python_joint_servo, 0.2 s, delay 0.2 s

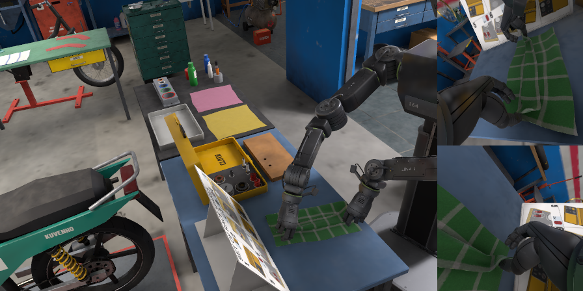R joints 68 10 -77 33 68 -41 -29, 719 -128 34, 17 -29 -94, 69 72 -9, 27, tips 13 20 104, 20 59 105, 5 59 105, -8 34 56, -18 32 50. L joints 84 15 -117 94 48 -59 112, 507 -22 31, -14 -19 -97, -98 -14 16, 27, tips 12 -20 105, 20 -59 105, 5 -60 105, -8 -34 55, -18 -33 50. Torso joints 741. Base. Camera 1314 459 993, -45 -69 -57, -79 61 -12
right.servo_j([1.188, 0.177, -1.344, 0.577, 1.186, -0.708, -0.506])
right.gripper.move(0.027)
right.move_thumb(0.013, 0.020, 0.104)
right.move_index(0.020, 0.059, 0.105)
right.move_middle(0.005, 0.059, 0.105)
right.move_ring(-0.008, 0.034, 0.056)
right.move_little(-0.018, 0.032, 0.050)
left.servo_j([1.466, 0.255, -2.034, 1.644, 0.838, -1.031, 1.954])
left.gripper.move(0.027)
left.move_thumb(0.012, -0.020, 0.105)
left.move_index(0.020, -0.059, 0.105)
left.move_middle(0.005, -0.060, 0.105)
left.move_ring(-0.008, -0.034, 0.055)
left.move_little(-0.018, -0.033, 0.050)
torso.move(0.741)
base.move(0.000, 0.000, 0.000)

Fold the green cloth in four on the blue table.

right.servo_j([1.183, 0.287, -1.314, 0.838, 1.127, -0.635, -0.377])
right.gripper.move(0.040)
right.move_thumb(0.013, 0.013, 0.104)
right.move_index(0.020, 0.066, 0.105)
right.move_middle(0.005, 0.065, 0.105)
right.move_ring(-0.009, 0.034, 0.056)
left.servo_j([1.535, 0.333, -2.038, 1.833, 0.663, -1.183, 2.097])
left.gripper.move(0.040)
left.move_thumb(0.012, -0.013, 0.105)
left.move_index(0.020, -0.066, 0.105)
left.move_middle(0.005, -0.066, 0.105)
left.move_little(-0.017, -0.033, 0.050)
